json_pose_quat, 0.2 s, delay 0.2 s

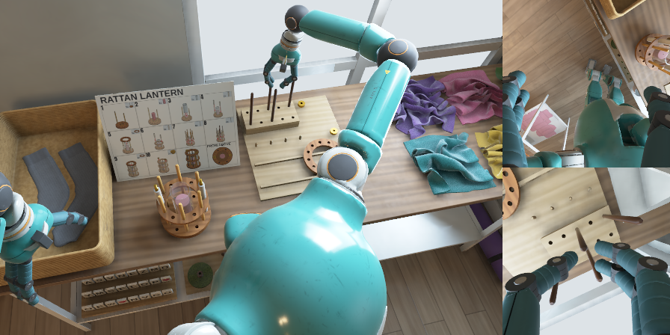R 409 -520 236, 7 15 -99, 86 49 14, 18, tips 0 -18 146, 12 18 147, -12 17 147. L 327 273 496, 0 -1 -100, 27 -96 1, 126, tips 0 75 145, 12 -74 147, -12 -74 147. Base. Camera -57 245 1162, 30 -42 -85, -78 -63 4
{"right": {"position": [0.409, -0.520, 0.236], "rotation": [0.008, -0.499, -0.863, -0.084], "gripper": 0.018, "thumb": [0.000, -0.018, 0.146], "index": [0.012, 0.018, 0.147], "middle": [-0.012, 0.017, 0.147]}, "left": {"position": [0.327, 0.273, 0.496], "rotation": [0.003, 0.990, 0.138, 0.000], "gripper": 0.126, "thumb": [0.000, 0.075, 0.145], "index": [0.012, -0.074, 0.147], "middle": [-0.012, -0.074, 0.147]}, "base": [0.000, 0.000, 0.000]}

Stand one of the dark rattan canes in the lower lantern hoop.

{"right": {"position": [0.410, -0.522, 0.234], "rotation": [0.009, -0.495, -0.865, -0.084], "gripper": 0.019, "index": [0.012, 0.018, 0.148], "middle": [-0.012, 0.018, 0.147]}}
